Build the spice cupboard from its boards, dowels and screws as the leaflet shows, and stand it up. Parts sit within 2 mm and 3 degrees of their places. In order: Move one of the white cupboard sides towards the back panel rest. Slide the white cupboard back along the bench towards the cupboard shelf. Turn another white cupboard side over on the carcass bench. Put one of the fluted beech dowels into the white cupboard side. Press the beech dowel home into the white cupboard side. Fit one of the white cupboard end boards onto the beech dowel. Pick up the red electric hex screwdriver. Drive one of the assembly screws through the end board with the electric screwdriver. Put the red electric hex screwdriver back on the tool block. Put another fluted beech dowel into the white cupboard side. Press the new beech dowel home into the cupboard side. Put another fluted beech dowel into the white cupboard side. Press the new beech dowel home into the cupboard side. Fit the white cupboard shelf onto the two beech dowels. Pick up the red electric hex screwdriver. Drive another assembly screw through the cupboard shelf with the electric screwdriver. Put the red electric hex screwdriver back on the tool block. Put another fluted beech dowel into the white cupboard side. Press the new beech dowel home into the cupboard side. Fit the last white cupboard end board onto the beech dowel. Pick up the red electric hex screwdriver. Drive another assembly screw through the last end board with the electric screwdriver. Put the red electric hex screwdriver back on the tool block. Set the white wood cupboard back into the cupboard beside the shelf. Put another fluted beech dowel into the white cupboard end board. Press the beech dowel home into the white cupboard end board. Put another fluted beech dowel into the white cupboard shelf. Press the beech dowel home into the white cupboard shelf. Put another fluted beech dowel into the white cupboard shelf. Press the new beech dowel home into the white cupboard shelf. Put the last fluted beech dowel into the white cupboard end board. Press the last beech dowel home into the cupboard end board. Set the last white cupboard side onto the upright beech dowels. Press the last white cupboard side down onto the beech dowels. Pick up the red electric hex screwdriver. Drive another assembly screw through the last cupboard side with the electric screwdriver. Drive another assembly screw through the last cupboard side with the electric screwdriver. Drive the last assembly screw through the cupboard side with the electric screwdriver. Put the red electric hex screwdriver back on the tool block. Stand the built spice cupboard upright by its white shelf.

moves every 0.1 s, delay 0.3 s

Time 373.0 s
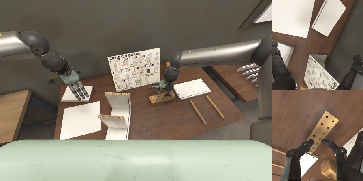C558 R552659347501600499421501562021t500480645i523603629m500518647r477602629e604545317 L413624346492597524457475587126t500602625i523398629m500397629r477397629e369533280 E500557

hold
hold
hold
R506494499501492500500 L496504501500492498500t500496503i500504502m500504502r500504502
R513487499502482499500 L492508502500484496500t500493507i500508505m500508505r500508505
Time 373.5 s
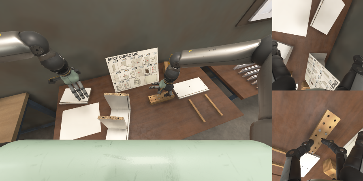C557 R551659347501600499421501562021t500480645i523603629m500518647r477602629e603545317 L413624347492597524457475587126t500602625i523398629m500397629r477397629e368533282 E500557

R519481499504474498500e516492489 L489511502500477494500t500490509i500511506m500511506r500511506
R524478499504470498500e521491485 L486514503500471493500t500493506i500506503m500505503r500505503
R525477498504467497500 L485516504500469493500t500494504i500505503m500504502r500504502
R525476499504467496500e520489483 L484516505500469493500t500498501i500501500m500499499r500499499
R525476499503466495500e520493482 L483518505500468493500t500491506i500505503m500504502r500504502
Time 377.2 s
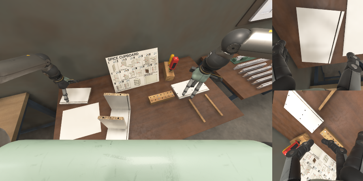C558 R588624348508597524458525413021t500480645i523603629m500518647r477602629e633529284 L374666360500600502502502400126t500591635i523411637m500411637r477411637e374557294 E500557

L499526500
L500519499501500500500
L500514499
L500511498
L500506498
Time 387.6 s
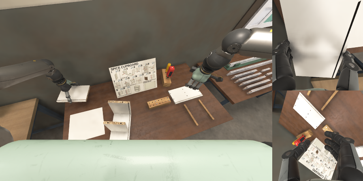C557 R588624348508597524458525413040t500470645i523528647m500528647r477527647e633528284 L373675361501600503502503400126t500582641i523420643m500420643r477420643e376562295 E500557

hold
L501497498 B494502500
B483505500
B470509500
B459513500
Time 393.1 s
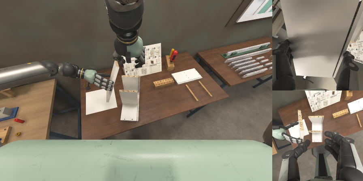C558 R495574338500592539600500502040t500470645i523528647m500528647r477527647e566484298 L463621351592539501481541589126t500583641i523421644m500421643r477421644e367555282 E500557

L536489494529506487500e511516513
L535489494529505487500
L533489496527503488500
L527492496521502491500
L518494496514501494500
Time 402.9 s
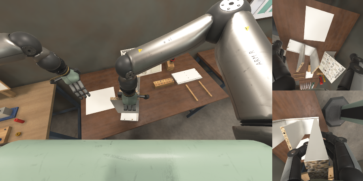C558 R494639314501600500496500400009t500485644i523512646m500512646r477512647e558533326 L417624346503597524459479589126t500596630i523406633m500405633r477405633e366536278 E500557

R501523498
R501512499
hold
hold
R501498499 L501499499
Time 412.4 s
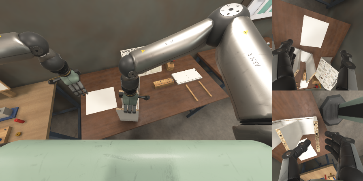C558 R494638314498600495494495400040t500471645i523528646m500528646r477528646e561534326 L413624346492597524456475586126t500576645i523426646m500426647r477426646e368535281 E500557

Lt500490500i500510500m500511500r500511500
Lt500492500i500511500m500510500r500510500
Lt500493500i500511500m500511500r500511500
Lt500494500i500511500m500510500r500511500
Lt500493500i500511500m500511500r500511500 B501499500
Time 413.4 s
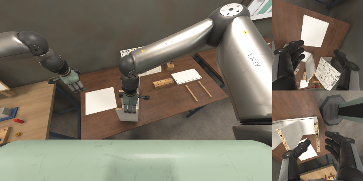C557 R495638314499600495494495400040t500471645i523528646m500528646r477528646e562534327 L413624347493597524456475586081t500554646i523456647m500456647r477456647e368534281 E500557

L503499500t500491499i500506499m500507499r500506499 B523467500
Lt500502500i500501500m500501500r500501500 B526462500
Lt500501500 B529458500
Lt500499499i500499500m500499500r500499500 B532454500
Li500499500m500499500r500499500 B535451500
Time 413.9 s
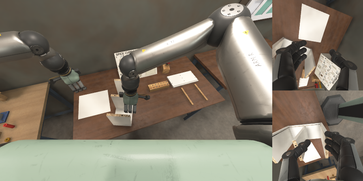C558 R495638314498600495494495400040t500471645i523528646m500528646r477528646e560534325 L414624347492597524456475587063t500542645i523462646m500462647r477462646e366534280 E500557

Lt500497500 B537448500
Lt500499500 B539445500
B539444500
R501499498 B540442500
B541441500
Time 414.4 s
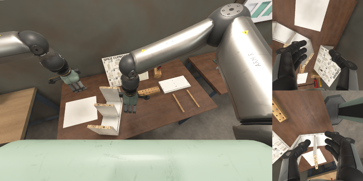C557 R494638314498600495494495400040t500471645i523528646m500528646r477528646e559534324 L413624347492597524456475586063t500542645i523461647m500461647r477461647e365534280 E500557

B541442500
B540442500
B540442500
B539445501
B538446500
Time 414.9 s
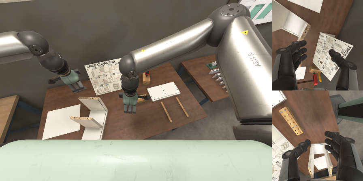C558 R494638314498600495494495400040t500471645i523528646m500528646r477528646e561534326 L413624347492597524456475586063t500541645i523461647m500461647r477461647e368534281 E500557

B536449500
B533453500
B531456500
B528460500
B525465500
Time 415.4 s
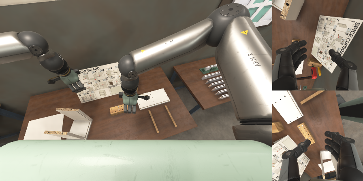C558 R494638313498600495494495400040t500471645i523528646m500528646r477528646e558534324 L413624346492597524456475586063t500541645i523461647m500461647r477461647e364535279 E500557

B521470500
B517475500
B513480500
B509486500
B506492500
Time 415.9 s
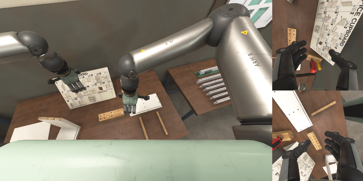C558 R494638313498600495494495400040t500471645i523528646m500528646r477528646e559534325 L413624346492597524456475586063t500541645i523461647m500461647r477461647e365535279 E500557

hold
hold
hold
hold
hold
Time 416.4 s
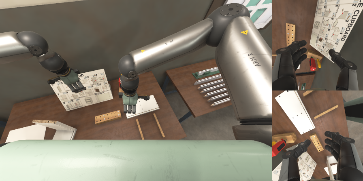C558 R494638313498600495494495400040t500471645i523528646m500528646r477528646e560534326 L413624346492597524456475586063t500541645i523461647m500461647r477461647e367535280 E500557

hold
hold
hold
L500499498
hold
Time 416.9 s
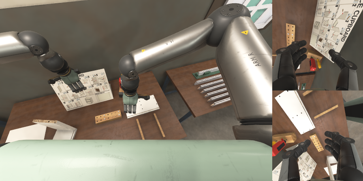C558 R494638314498600495494495400040t500471645i523528646m500528646r477528646e561534326 L413624347492597524456475586063t500541645i523461647m500461647r477461647e368534281 E500557

R504499500 L504500500500499500500
R514498503501501500500 L512503506499495499500
R527496508502503499500 L522507513498489497500
R541494513504505499500 L534512521498483495500
R551492517505506499500 L543516526497479494500
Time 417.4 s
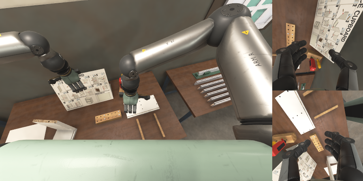C557 R497638315499600496494496400040t500471645i523528646m500528646r477528646e564534327 L415625348493597523453476585063t500541645i523461647m500461647r477461647e370534284 E500557

R558491519505507498500e549488488 L549518529496476494500
R561490520505507498500e551488483 L551519530496474494500
R560491519505507498500e552492480 L550520530496474495500
R560491518506507498500e552494476 L550520530496473495500
R560490519506507499500e551495471 L550520530496473496500
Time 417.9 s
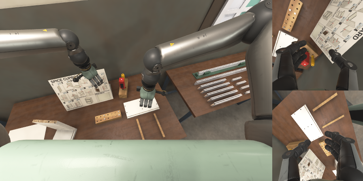C558 R520634323501600503484503401040t500471645i523528646m500528646r477528646e582530322 L435633360495599515425487564063t500541645i523461647m500461647r477461647e383535302 E500557

R559490519505507499500 L548519529496475496500
R560490519505507499500 L545517527496477497500
R560490520506507498500 L537514522497480498500
R559491520506507498500e537505465 L526509515498486498500
R557491519506507499500e532505465 L514505509499492499500
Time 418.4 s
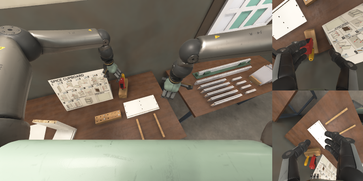C558 R552629334503599513471513405040t500471645i523528646m500528646r477528646e610526308 L461644377499600503402498521063t500541645i523461647m500461647r477461647e412545322 E500557

R551490516505507499500e527507468 L504502503
R542491513505506499500e519507475 L499500499501499500500
R530494510504504499500e511505484
R518496506 L498499499
R507498502
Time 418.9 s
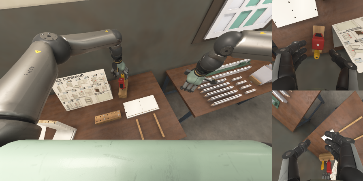C558 R582625345506597522459522412040t500471645i523528646m500528646r477528646e630530288 L471648383500600500400500503063t500541645i523461647m500461647r477461647e431552326 E500557

hold
hold
hold
hold
hold
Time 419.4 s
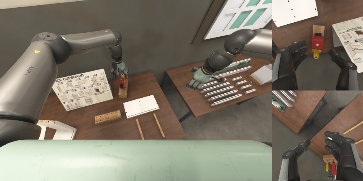C558 R589624348507597524457525413040t500471645i523528646m500528646r477528646e634531282 L471648383500600500400500502063t500541645i523461647m500461647r477461647e430552326 E500557

R498499499 L498499499
R497498499 L497499499
R497498499
hold
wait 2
L499508498500499500500
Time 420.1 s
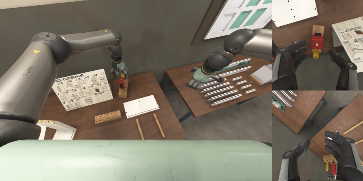C558 R589624348508597524457525413040t500471645i523528646m500528646r477528646e634531282 L471648384500600500400500502063t500541645i523461647m500461647r477461647e430551326 E500557

L500517498500498501500
L500525498
L499529498
L498533498
L498533498500500500500
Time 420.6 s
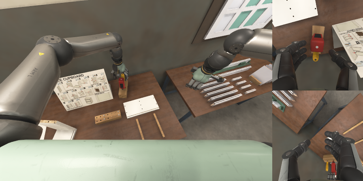C558 R589624348508597524457525413040t500471645i523528646m500528646r477528646e634531282 L471653383499600500400499500063t500541645i523461647m500461647r477461647e432554327 E500557

L499532498
L500529498
L499523498
L499515498
L499507498
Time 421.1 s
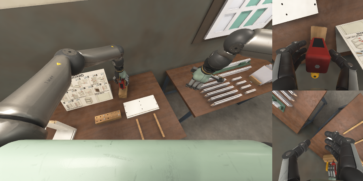C558 R589624348508597524457525413040t500471645i523528646m500528646r477528646e634531282 L471671383499600499400499500063t500541645i523461647m500461647r477461647e438565326 E500557

hold
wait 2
Lt500497500i500503500m500504500r500503500
Lt500495500i500505500m500505500r500505500
Lm500505500
Lt500495500i500505500m500505500r500505500
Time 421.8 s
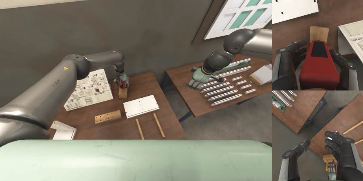C558 R589624348508597524457525413040t500471645i523528646m500528646r477528646e634531282 L471677383499600500400499500063t500541645i523461647m500461647r477461647e442570325 E500557

Lt500495500i500505500m500505500r500505500
Lt500495500i500505500m500505500r500505500
Lt500495500i500505500m500505500r500505500
Lt500495500i500505500m500506500r500505500
Lt500495500i500505500m500506500r500505500
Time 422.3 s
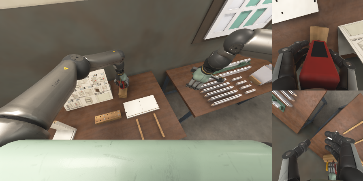C558 R589624348508597524457525413040t500471645i523528646m500528646r477528646e634531282 L471677383499600500400499500050t500535645i523468647m500468647r477467647e441570325 E500557

Lt500495500i500505500m500506500r500505500
Lt500499500i500505500m500501500r500505500
Li500501500r500505500
Lr500505500
Li500499500r500505500
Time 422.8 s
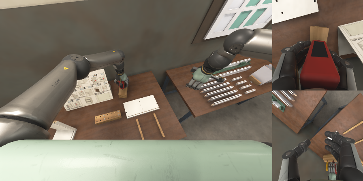C558 R589624348508597524457525413040t500471645i523528646m500528646r477528646e634531282 L471677383499600500400499500039t500530645i523474647m500474647r477474647e441570325 E500557

Lr500505500
Lr500505500
Lr500505500
Lr500505500
Lr500505500
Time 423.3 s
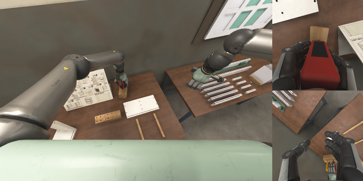C558 R589624348508597524457525413040t500471645i523528646m500528646r477528646e634531282 L471677383499600500400499500040t500531645i523473647m500473647r477482647e441570325 E500557

Lr500505500
Lr500505500
Lr500505500
Lr500505500
Lr500505500
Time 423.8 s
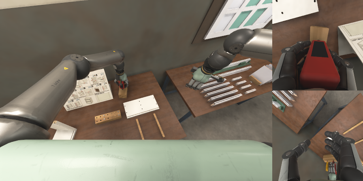C558 R589624348508597524457525413040t500471645i523528646m500528646r477528646e634531282 L471677383499600500400499500040t500531645i523473647m500473647r477488647e441570325 E500557

Lt500483495i500509497m500510497r500507496
Lt500468487i500518494m500519494r500514492
Lt500458478i500524492m500525491r500518489
L499499498i500524492m500526491
Li500526491m500528490r500508496
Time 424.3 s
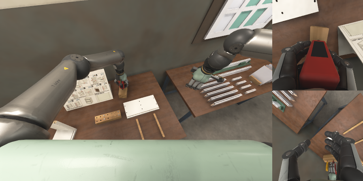C558 R589624348508597524457525413040t500471645i523528646m500528646r477528646e634531282 L471677383499600500400499500037t500528645i523474646m500474647r477497645e441570325 E500557

Lt500462480m500529490r500502500
hold
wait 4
L499489498
L499479498e495484504
L499472499
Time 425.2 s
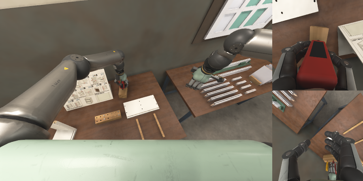C558 R589624348508597524457525413040t500471645i523528646m500528646r477528646e634531282 L471678383499600500400499500035t500526644i523474646m500473647r477512637e442571325 E500557

L498470498
L498469498
L497469497
L493470487500502500500
L487473474500505500500
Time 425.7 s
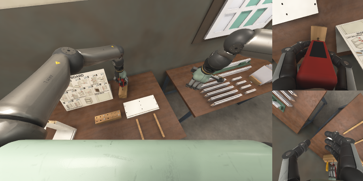C558 R589624348507597524457525413040t500471645i523528646m500528646r477528646e634531282 L471668383499600500400499501035t500526644i523474646m500473647r477512637e437563326 E500557

L479486458499508499500
L474498446499511499500
L471504441499512499500e449497482
L472504441499512499500e454497480
L472504440498512499500e455499476
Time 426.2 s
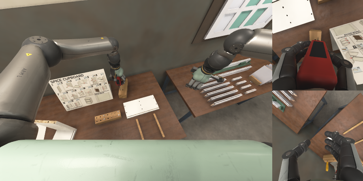C558 R589624348507597524457525413040t500471645i523528646m500528646r477528646e634531282 L466655373499600500400499508035t500525644i523474646m500473647r477512637e419553324 E500557

L473504440498511499500e459501475
L473504441499511499500e460501472
L473504443499512499500e465501472
L474504446499511499500e468502471
L478502454499509499500e473502473
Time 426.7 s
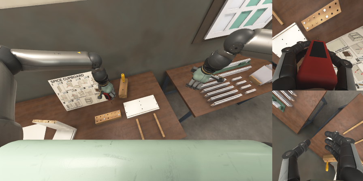C558 R589624348507597524457525413040t500471645i523528646m500528646r477528646e634531282 L451658341500600499404500529035t500525644i523474646m500473647r477512637e392553311 E500557

L484501466499506499500e481501479
L490501478499504500500
L496499490
hold
hold
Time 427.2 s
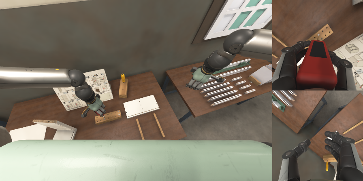C557 R589624348508597524457525413040t500471645i523528646m500528646r477528646e634531283 L439660316502600499411502546035t500525644i523474646m500473647r477512637e376554297 E500557

hold
hold
hold
L500499499
hold
L501499499t500463481m500530489
